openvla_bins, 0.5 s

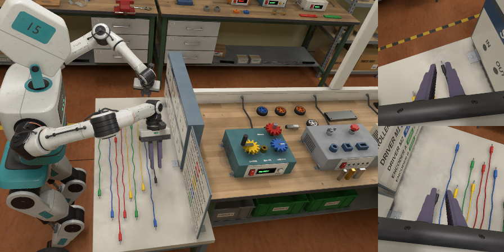R -145 173 1396, 2 98 21, -93 9 -35, 22. L -236 -173 1741, -16 23 96, 98 11 14, 22. Base. Camera 1204, 13 -72 -68

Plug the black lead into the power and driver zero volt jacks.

126 147 144 119 150 136 44 125 145 145 140 117 109 43 128 128 128
